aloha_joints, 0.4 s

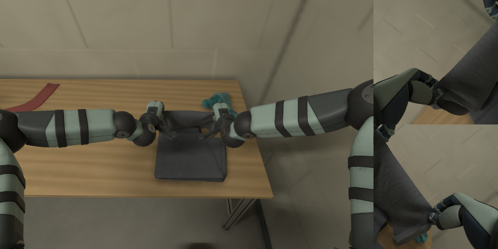R joints 118 22 42 109 30 54 -19, 610 -111 194, 52 2 -86, 85 5 52, 0, tips 16 39 102, 15 52 105, 4 49 105, -11 45 102. L joints 103 33 64 108 32 59 -39, 614 99 200, 53 -3 -85, -85 5 -53, 1, tips 16 -37 103, 18 -52 106, 3 -48 105, -11 -44 103. Torso joints 759. Base. Head 0 49. Camera 134 0 689, 66 0 -75, 0 -100 0
[1.795, 0.569, 1.112, 1.890, 0.561, 1.022, -0.679, 0.01, 0.016, -0.037, 0.103, 0.018, -0.052, 0.106, 0.003, -0.048, 0.105, -0.011, -0.044, 0.103, 2.052, 0.378, 0.733, 1.909, 0.526, 0.939, -0.335, 0.00, 0.016, 0.039, 0.102, 0.015, 0.052, 0.105, 0.004, 0.049, 0.105, -0.011, 0.045, 0.102, 0.759, 0.000, 0.000, 0.000, -0.001, 0.850]

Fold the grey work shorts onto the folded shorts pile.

[1.765, 0.594, 1.109, 2.020, 0.604, 1.161, -0.617, 0.00, 0.019, -0.067, 0.083, 0.017, -0.027, 0.095, 0.004, -0.037, 0.099, -0.011, -0.043, 0.102, 2.023, 0.397, 0.764, 2.036, 0.638, 1.081, -0.236, 0.00, 0.017, 0.065, 0.085, 0.017, 0.030, 0.095, 0.004, 0.040, 0.100, -0.011, 0.046, 0.102, 0.759, 0.000, 0.000, 0.000, -0.002, 0.850]
